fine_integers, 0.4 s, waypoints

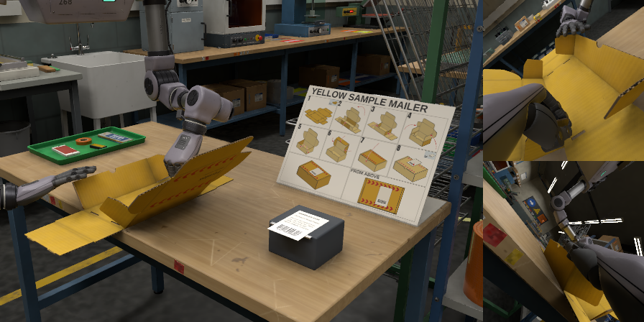R 270 -169 810, 31 66 -68, -7 73 68, 29, tips 56 104 74, 30 143 97, 5 153 102, -20 145 97, -44 122 85. L 370 92 843, -6 17 -98, -22 96 18, 0, tips 16 -37 122, 20 -48 124, 5 -47 124, -11 -46 121, -28 -49 109. Base. Camera 1436 -554 1342, -74 59 -33, 62 78 0
27000,-16928,80961,813,26170,10469,2924,5551,10363,7401,3024,14268,9701,500,15306,10152,-2013,14492,9714,-4429,12213,8539,37008,9211,84257,3561,-30700,-2701,0,1560,-3689,12232,2048,-4772,12378,500,-4745,12401,-1065,-4577,12096,-2839,-4858,10880,0,0,0

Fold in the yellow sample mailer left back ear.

28515,-16569,80405,1498,27307,10699,2926,5558,10361,7398,3021,14268,9700,500,15307,10148,-2015,14493,9751,-4387,12193,8564,37018,9228,84215,3574,-30687,-2689,0,1961,-6287,11129,1948,-3171,11576,500,-3834,11876,-1077,-4418,12017,-2876,-4834,10876,-2,3,0
